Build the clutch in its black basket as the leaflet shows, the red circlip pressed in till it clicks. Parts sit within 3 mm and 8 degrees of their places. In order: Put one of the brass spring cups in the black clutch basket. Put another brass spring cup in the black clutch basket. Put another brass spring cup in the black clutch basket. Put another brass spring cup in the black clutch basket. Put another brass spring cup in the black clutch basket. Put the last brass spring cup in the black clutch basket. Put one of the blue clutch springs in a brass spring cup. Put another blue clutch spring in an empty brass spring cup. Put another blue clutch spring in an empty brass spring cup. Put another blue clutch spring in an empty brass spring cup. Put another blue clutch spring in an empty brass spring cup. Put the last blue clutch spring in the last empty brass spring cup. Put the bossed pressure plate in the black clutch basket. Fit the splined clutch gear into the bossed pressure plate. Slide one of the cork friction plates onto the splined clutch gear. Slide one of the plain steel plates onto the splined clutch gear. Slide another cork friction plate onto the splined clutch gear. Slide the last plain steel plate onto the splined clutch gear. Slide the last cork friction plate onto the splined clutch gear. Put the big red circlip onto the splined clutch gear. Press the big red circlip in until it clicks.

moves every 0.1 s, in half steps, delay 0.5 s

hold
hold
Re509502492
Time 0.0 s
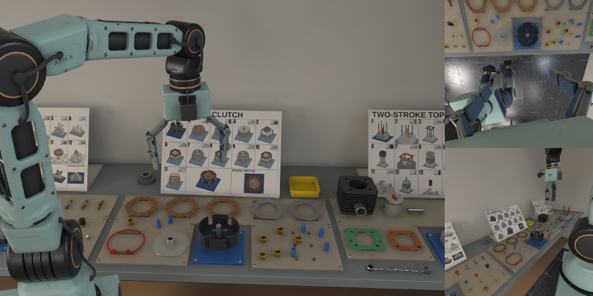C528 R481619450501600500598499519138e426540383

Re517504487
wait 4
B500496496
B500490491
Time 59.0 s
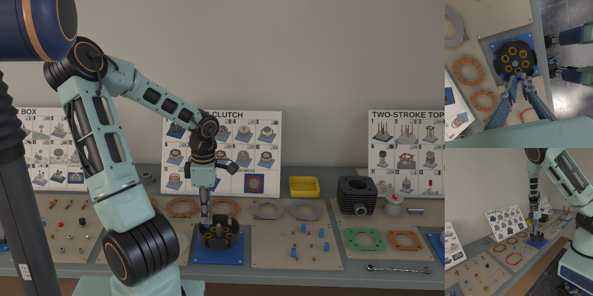C528 R487681484500600499495499400012e430558441

hold
hold
R500500500
R500502500
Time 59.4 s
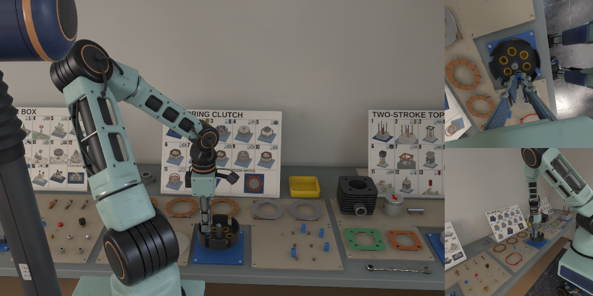C528 R487687484500600499495499400012e431561445

R502504501
R502508501
R500510500
R498510499
R500510500
R500510500e497508510
R500510500e497508510
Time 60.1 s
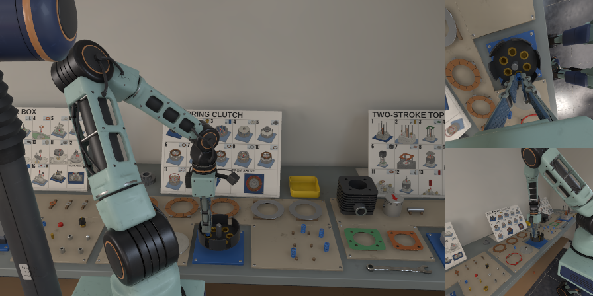C528 R487688484500600499495499400012e432561446

R500510500e500506507
R501508498
R500504500
hold
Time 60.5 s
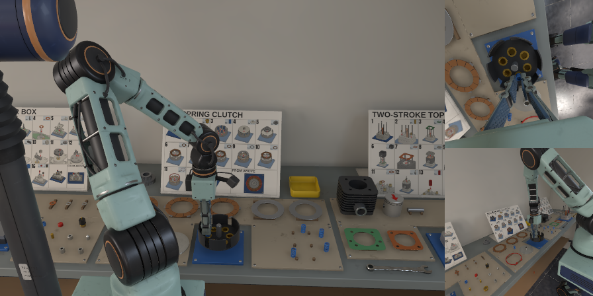C528 R487690484500600499495499400012e432562447

R500500500
hold
R500500500500500500510
R500500500500500500506
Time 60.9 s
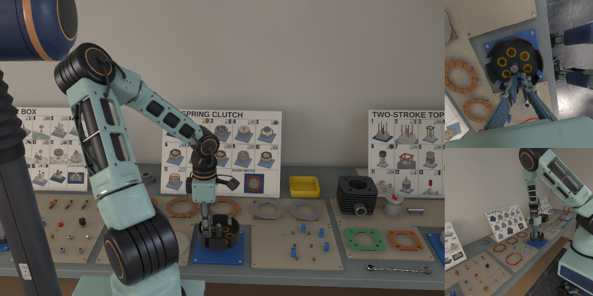C528 R487692484500600499495499400012e431563449

hold
hold
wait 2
R500490500
R500478500
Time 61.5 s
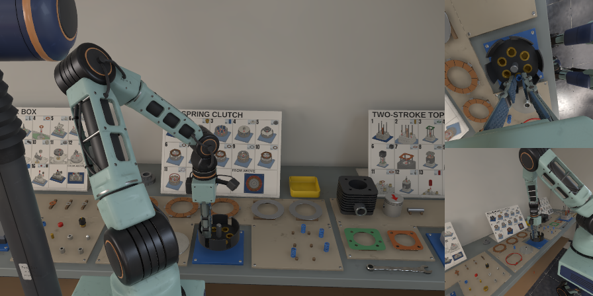C528 R487692484500600499495499400018e431563449

R500458500
R500448500
R498458499
R496478502
R481492512
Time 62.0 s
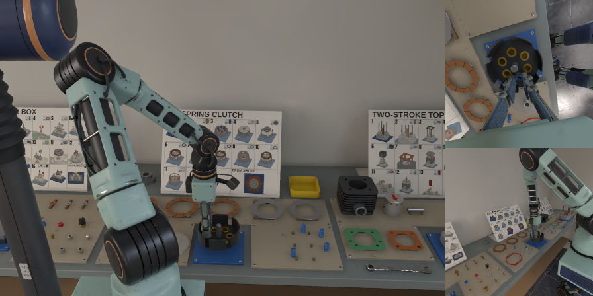C528 R487690484500600499495499400018e431562447

R464498523
R435500536e459516495
R414500549e448524493
R401500556e448526493
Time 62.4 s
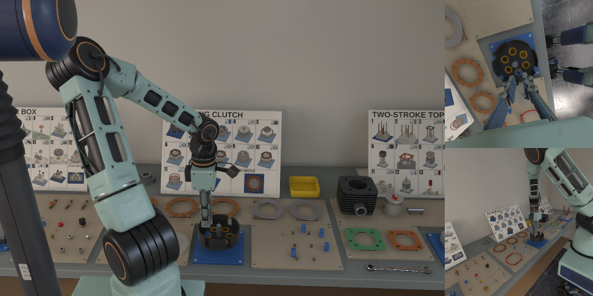C528 R487681484500600499495499400018e431559442

R398502557e452528495
R404510553e458530501
R417520547e465532508
R444540532e477534517
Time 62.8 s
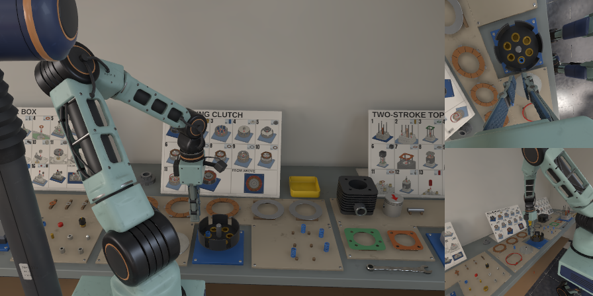C528 R474681492501600499495499400018e423562440

R468556519e486534524
R488548509
R496530502
R501512498
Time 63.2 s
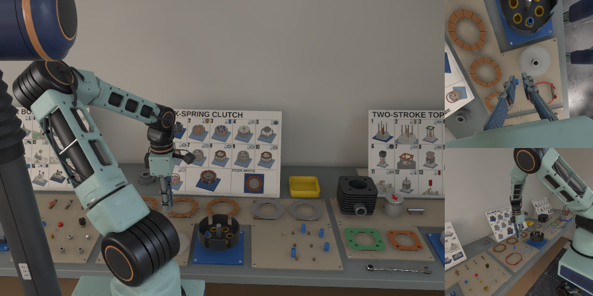C528 R456682503501600499494499400018e414567440

R501504498
hold
hold
hold
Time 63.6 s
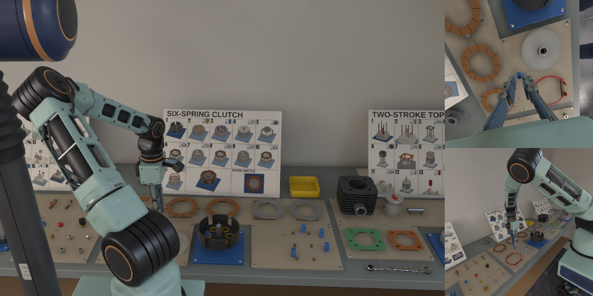C528 R450692507501600499494499400018e410574444

R500510500500500500506
R500520500
R500524500
R500522500
R500512500
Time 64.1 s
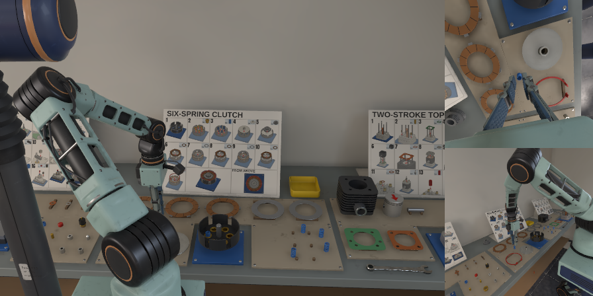C528 R450693507501600499494499400018e410574445

hold
hold
hold
hold
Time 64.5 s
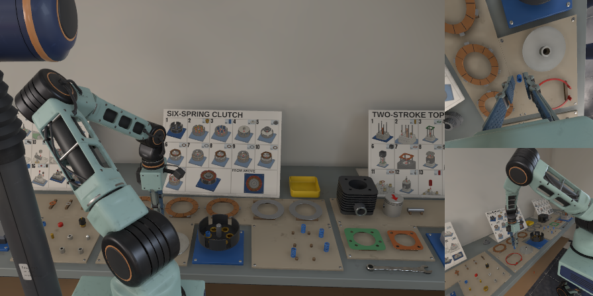C528 R450697507501600499494499400024e410576447

R500500500500500500483
hold
hold
hold
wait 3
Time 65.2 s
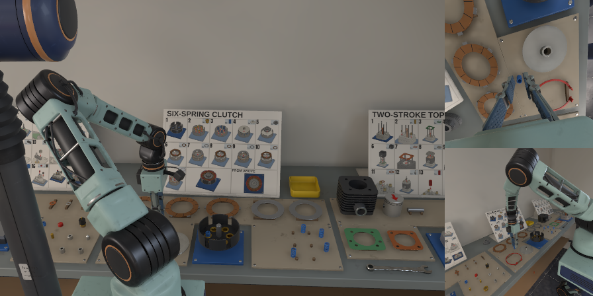C528 R450698507501600499494499400024e410576447

hold
R500492500
R503478499
R512452495
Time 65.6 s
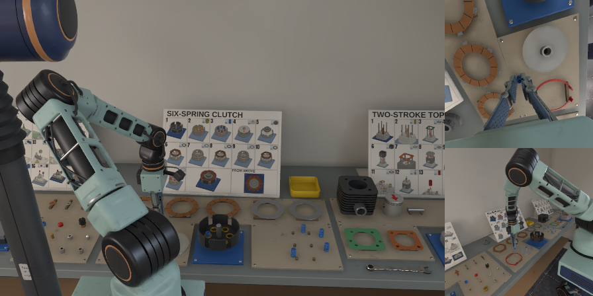C528 R450698507501600499494499400013e410576447

R525428489e513464473
R554418478e526456471
R581424468e539452476
R602450460e548460493
R611476456e552470507
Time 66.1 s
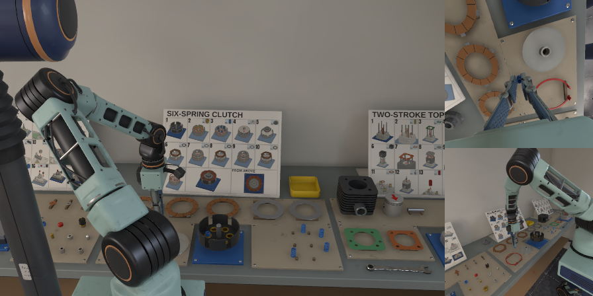C528 R450695506501600499494499400013e411575446

R617492454e553480517
R617498454
R612500454
R606500457499500497500
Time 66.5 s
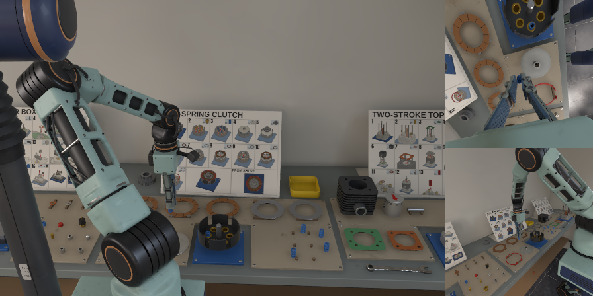C528 R464678501500600500494500400013e416565440

R583500465
R561502475
R532504489
R511512497
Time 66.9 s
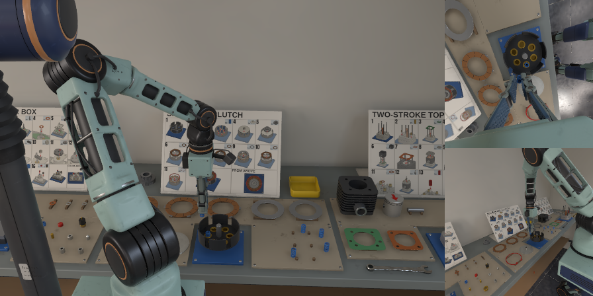C528 R488676490500600499495499400013e429560443

R502532501e499516522
R500550500e503524532
R500548500
R500530500
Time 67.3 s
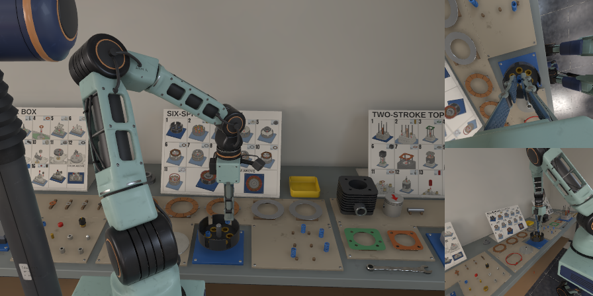C528 R505677483500600499495499400013e441558447

R500512500
R500504500
hold
hold
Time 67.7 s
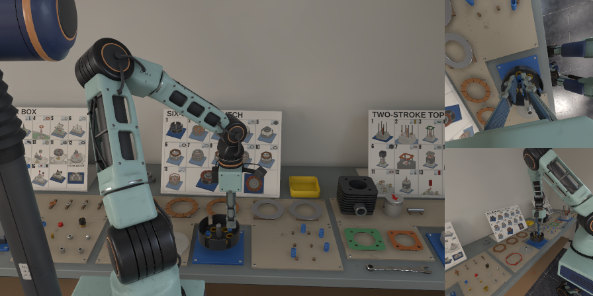C528 R505685483501600498495498400013e441563452

hold
hold
R500502500
R500504500
R500508500
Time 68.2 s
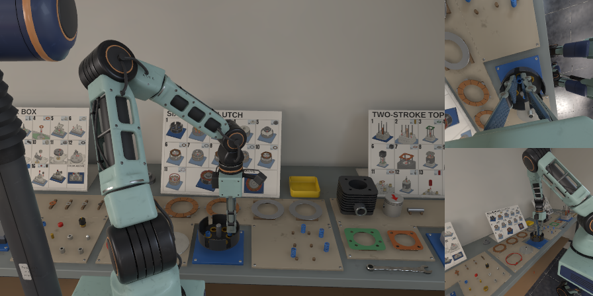C528 R505687483501600499495499400013e442563453

R500510500
R500510500
R500498500
hold
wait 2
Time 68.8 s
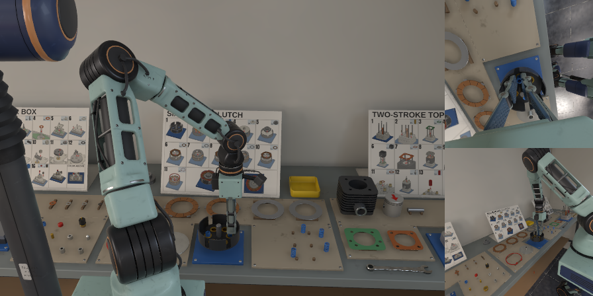C528 R505688483501600499495499400013e442563454

hold
hold
R498496499
R498494499
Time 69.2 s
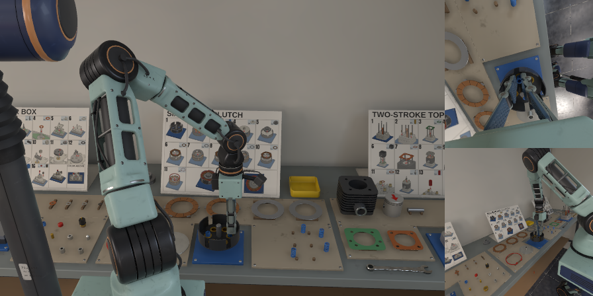C528 R505688483501600499495499400013e442563454

hold
hold
hold
hold
hold
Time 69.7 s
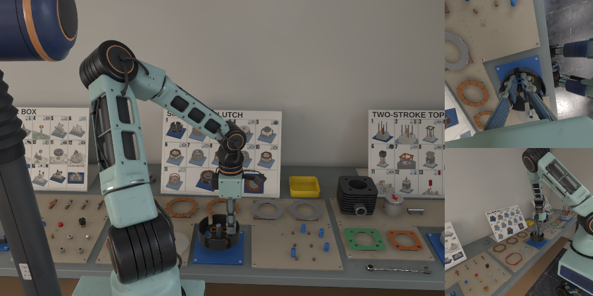C528 R505688483501600499495499400013e442563453

hold
R501502503
R501504503
R500506500
R501508498
R501510498
R500500500
hold
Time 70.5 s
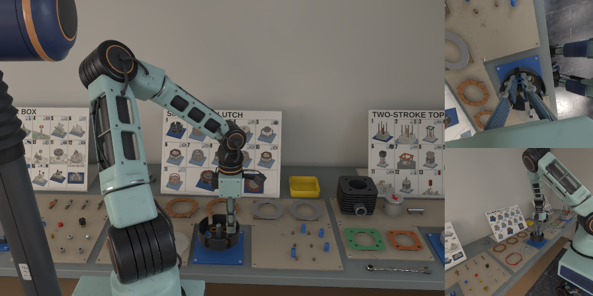C528 R505688483501600499495499400013e442563454

hold
hold
hold
hold
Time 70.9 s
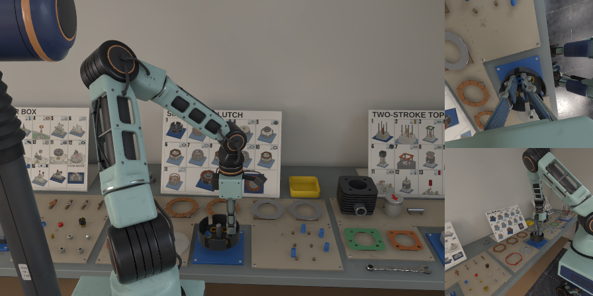C528 R505688483501600499495499400013e442563454

R500496500
R500494500
hold
hold
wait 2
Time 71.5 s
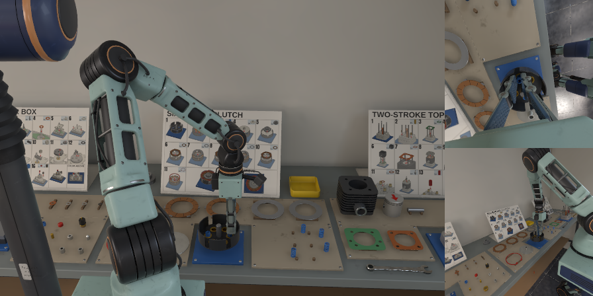C528 R505688483501600499495499400013e442563453

hold
R499500497
R499502497
R499504497
R501508498
R500508500
R500500500
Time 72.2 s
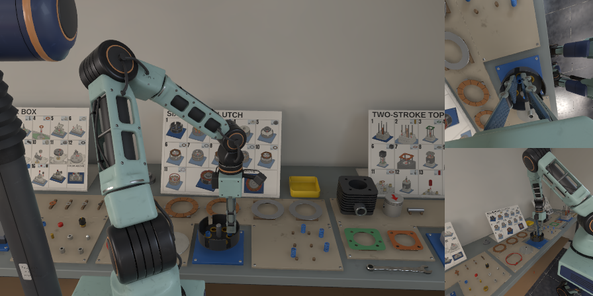C528 R505687483501600499495499400013e442563453

hold
hold
hold
hold
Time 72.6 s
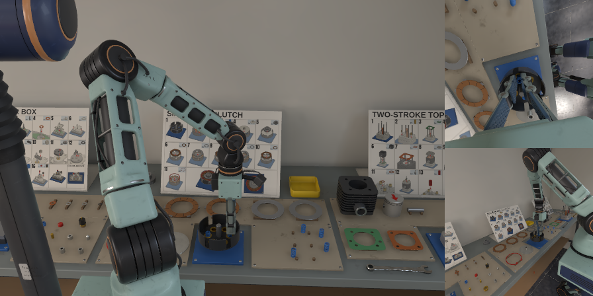C528 R505688483501600499495499400013e442563453

hold
R500496500
R500494500
hold
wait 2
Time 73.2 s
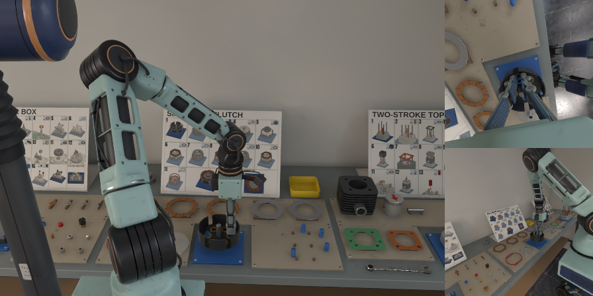C528 R505688483501600499495499400013e442563453

hold
hold
hold
R502502501
R502504501
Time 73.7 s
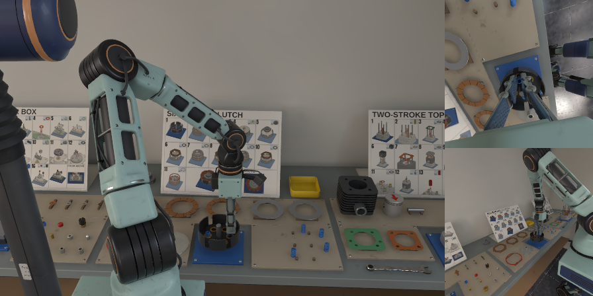C528 R505687483501600499495499400013e442563453

R502508501
R500508500
R500510500
R500510500
R500510500
R500510500
R500510500
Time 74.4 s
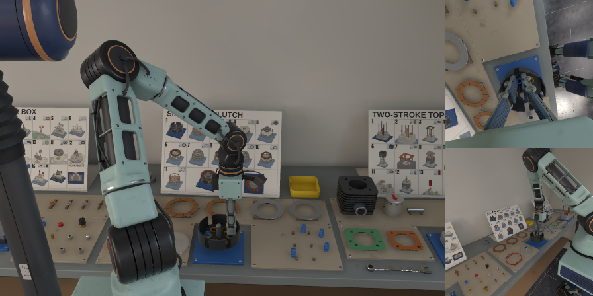C528 R505689483501600499495499400013e443563454

R500506500
R500502500
hold
hold
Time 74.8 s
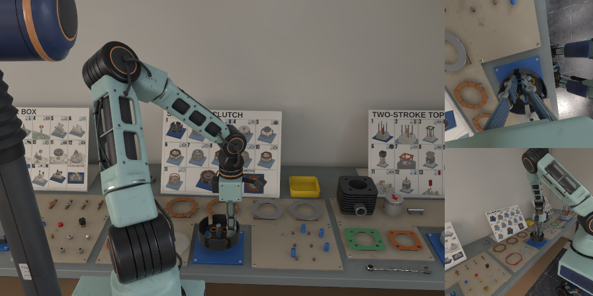C528 R505691483501600499495499400013e443564455

R500500500500500500510
R500500500500500500505
hold
hold
hold
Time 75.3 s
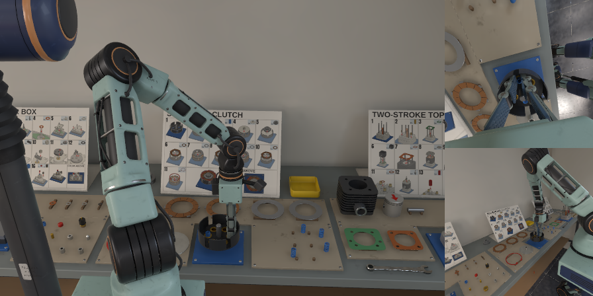C528 R505692483501600499495499400013e443565456

hold
R500488500
R500474500
R500456500
R500446500
R503458499500498500500
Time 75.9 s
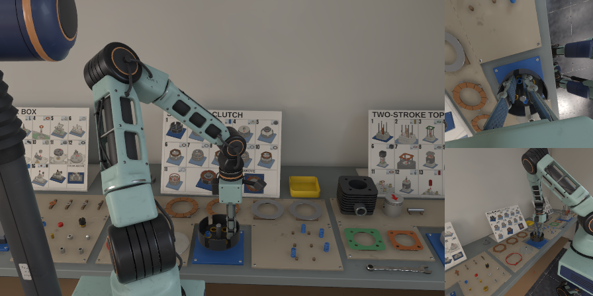C528 R505692483501600499495499400018e444565456

R506482497500494500500
R527496493500482500500
R551500488499466502500e541498512
R578500481499448502500e564498514
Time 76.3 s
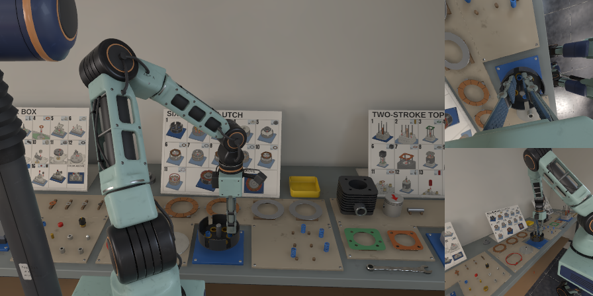C528 R505685483501600499495499400018e443562452

R596502474500434500500e582496510
R607500472500428500500e588498507
R608500473500426500500e589502505
R600504475501428498500e586506503
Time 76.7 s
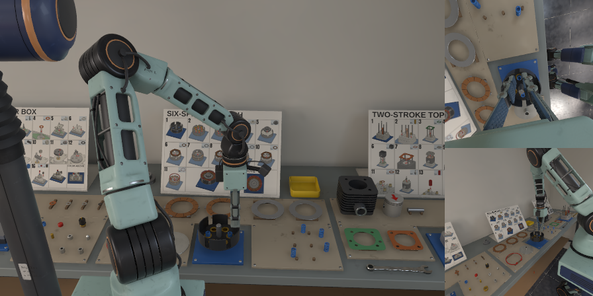C528 R511681481500600499509499400018e447559450

R590514476501436498500e577512503
R566536482501454498500
R541556489501472498500
R518550497499486497500
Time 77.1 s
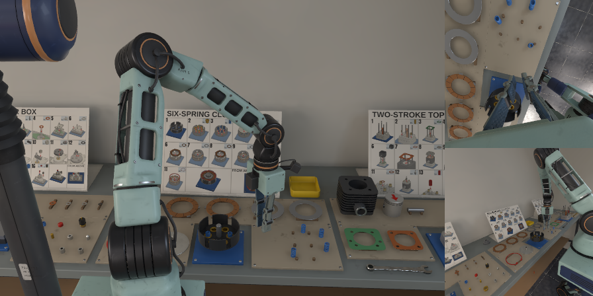C528 R530681476500600499552499414018e461559451

R505534499
R498516499
R498506499
hold
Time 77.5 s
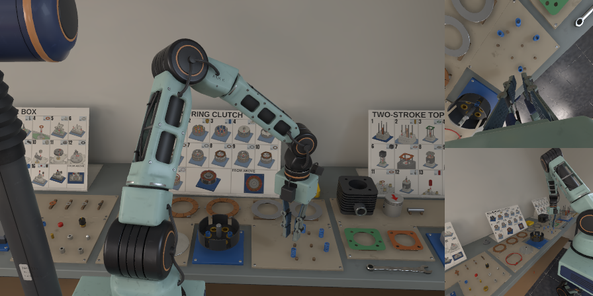C528 R547688471500600499583500444018e481564454

hold
hold
R499508502500500500506
R500518504
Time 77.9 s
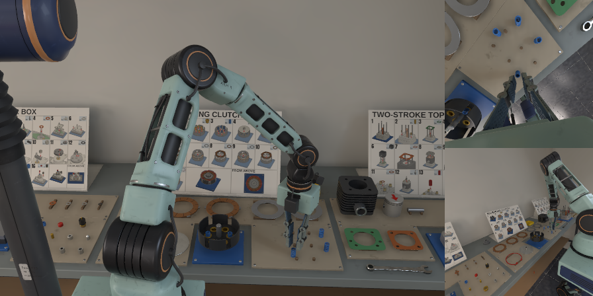C528 R548693471501600499584499446018e483566456

R500524504
R499522502
R498514499
hold
R500500500
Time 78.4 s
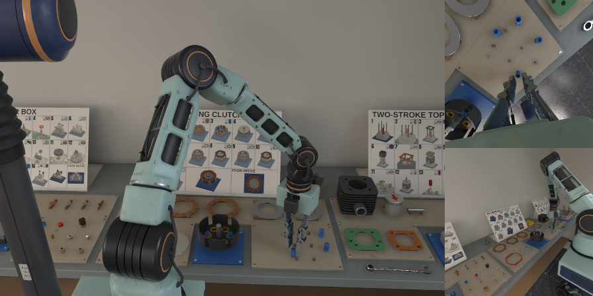C528 R548694471501600499584499446022e483566456

hold
R500500500500500500483
hold
hold
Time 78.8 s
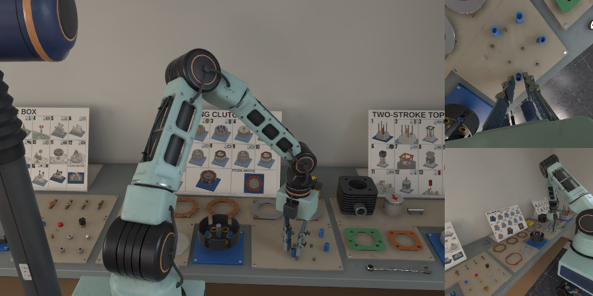C528 R548698471501600499584499446024e484568458

hold
hold
hold
hold
hold
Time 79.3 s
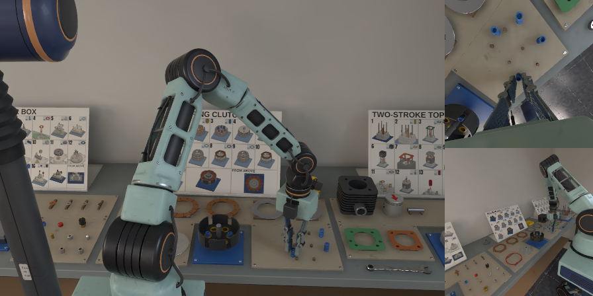C528 R548698471501600499584499446013e484568457

R500490500
R499476502
R495448501
R486422501e463462472
R460412502e444452461
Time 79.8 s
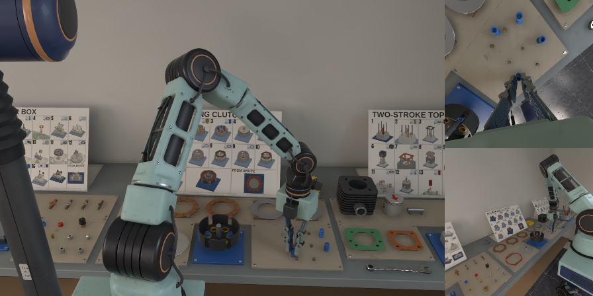C528 R548698471501600499584499446013e484568457

R430420506e431448451
R401448507499500502500e427454446
R380474507e427460446
R373492508e433468448
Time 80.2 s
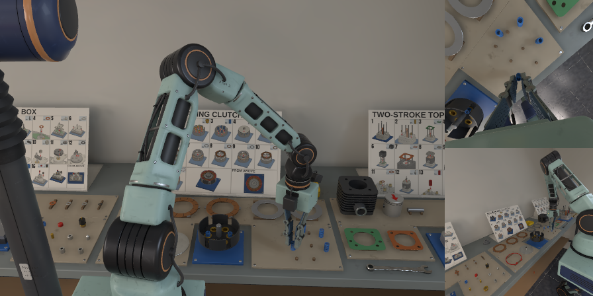C528 R547690472501600499584499445013e482565455

R372498509e440474447
R373500508e448478449
R383500506
R409502505
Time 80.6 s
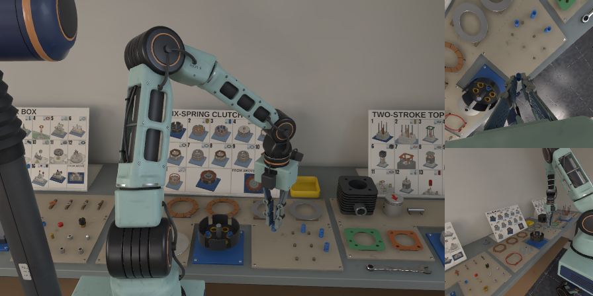C528 R530675473501600500584499445013e468554444

R435502504
R467506502
R488516500
R499538502
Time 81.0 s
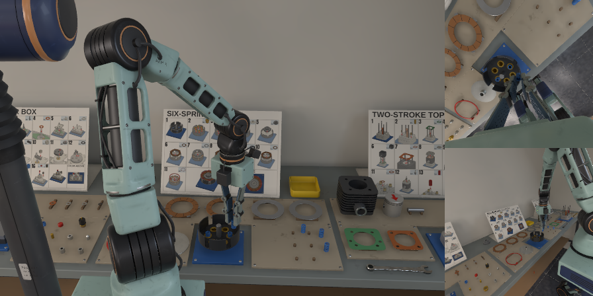C528 R500675476501600499584499446013e452547430

R502556501
R502552501
R500532500
R499514497
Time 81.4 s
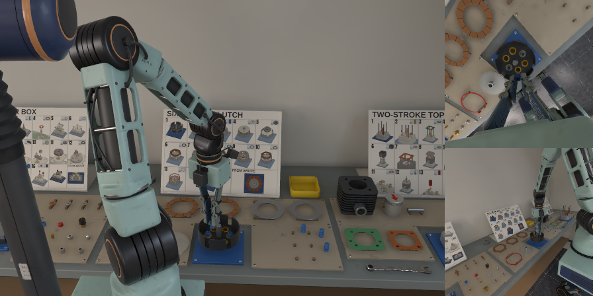C528 R491676476501600499584499446013e449546427

hold
hold
hold
hold
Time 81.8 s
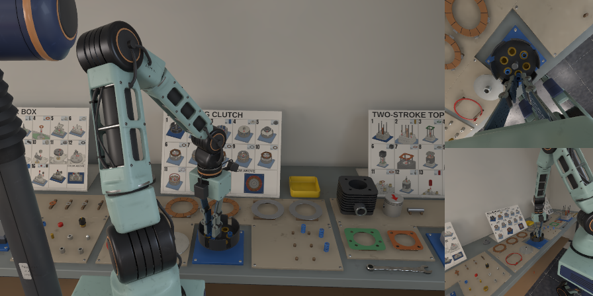C528 R491686476500600499584499446013e449550437

R499500502
R499502502
R499504502
R500508500
R500510500
R500510500
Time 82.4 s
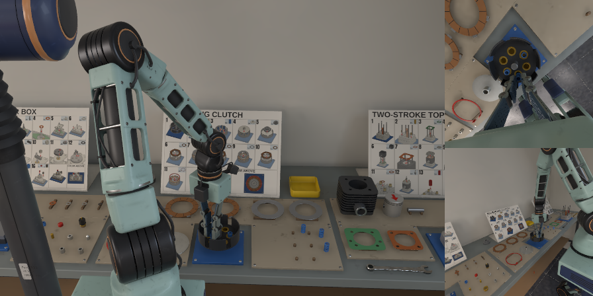C528 R491687476500600499584499446013e450550437

R502510501
R500500500
hold
hold
